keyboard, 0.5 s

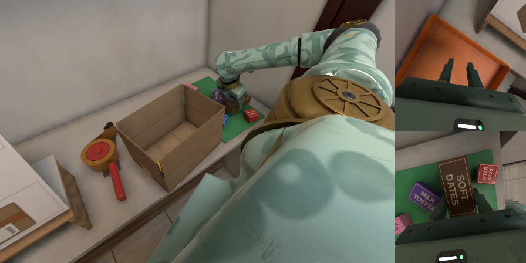R 152 477 551, 28 94 21, 63 -1 -78, 58. L -520 363 -289, -36 90 23, 54 0 84, 32. Base. Head -57 50. Camera 547, 0 77 64, 100 0 0

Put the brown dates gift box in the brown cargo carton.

R> a37 r127 s24 i4 q3 j2 x6
